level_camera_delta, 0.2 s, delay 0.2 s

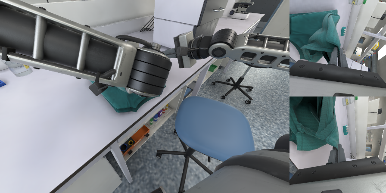R 81 211 463, -67 42 61, -33 -91 27, 4. L -66 183 325, -34 41 85, -17 -91 37, 5. Base. Head -24 45. Camera 391, 0 70 71, 100 0 0

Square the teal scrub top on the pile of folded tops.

R481465519503500504496 L481462518503500502502 B500500500
